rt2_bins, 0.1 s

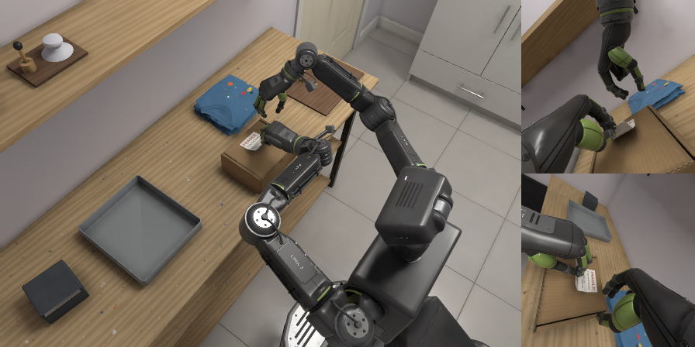R 596 -235 974, 0 0 -100, 59 81 0, 32, tips 15 23 125, 23 70 125, 7 71 125, -10 41 66, -22 39 60. L 548 -154 948, 56 -3 -83, -83 0 -56, 0, tips 15 -41 123, 23 -51 124, 7 -51 125, -10 -43 56, -22 -42 51. Base. Camera 57 583 2015, 33 -47 -82, -80 -60 3

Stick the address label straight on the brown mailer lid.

0 131 141 119 128 128 128 170 128 128 128 128 128 128 128 128 128 128 128 128 128 128 128 126 128 124 128 128 128 255 128 128 128 128 128 128 128 128 128 128 128 128 128 128 128 128 128 128
